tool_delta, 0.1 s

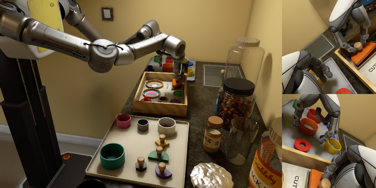R 192 510 1112, -1 100 1, 52 0 85, 14, tips 16 34 134, 27 67 136, 6 62 134, -11 46 62. L 149 495 1252, 0 100 0, -95 0 30, 66, tips 12 -9 134, 26 -92 135, 7 -92 135, -11 -44 72. Base. Camera 573, -1 48 88, 100 1 0

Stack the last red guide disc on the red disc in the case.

R500500500500500500486t500507498i499494498m500500500r500499501 L501500500500500500501t500500500i500500500m500500500r500500500 B500500500
